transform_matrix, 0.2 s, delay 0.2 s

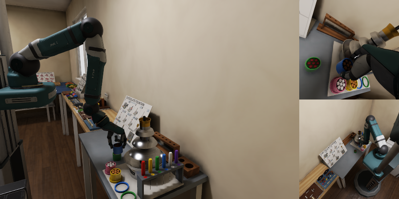R 443 -108 130, 1 0 -100, 95 -32 1, 27, tips 15 18 125, 15 77 126, 6 44 63. Base. Camera 325 -962 564, 31 92 -22, 95 -32 0
matrix: 0.316 0.949 0.009 0.443 0.949 -0.316 0.002 -0.108 0.005 0.008 -1.000 0.130; gripper: 0.027; thumb: 0.015 0.018 0.125; index: 0.015 0.077 0.126; middle: 0.006 0.044 0.063
base: 0.000 0.000 0.000

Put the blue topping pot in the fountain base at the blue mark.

matrix: 0.538 0.843 0.001 0.412 0.843 -0.538 -0.007 -0.208 -0.006 0.004 -1.000 0.143; gripper: 0.012; thumb: 0.017 0.035 0.122; index: 0.017 0.061 0.123
